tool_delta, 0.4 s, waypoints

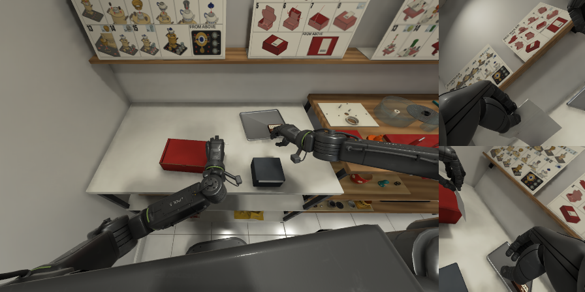R 219 478 372, -14 95 28, -42 -32 85, 17, tips 12 25 104, 18 54 105, 3 54 105, -11 55 103, -23 57 92. L 0 483 360, 2 64 76, -1 77 -64, 0, tips 13 -34 103, 17 -43 105, 4 -44 104, -11 -40 102, -23 -41 92. Base. Head -8 54. Camera 1443, 0 81 59, 100 0 0

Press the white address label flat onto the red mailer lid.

R623588549494514463500t500499499i500500500m500500500r500500500l500499500 L372505523501506505500t501493498i500506498m500503499r500499500l500500500 B500500500 E501500
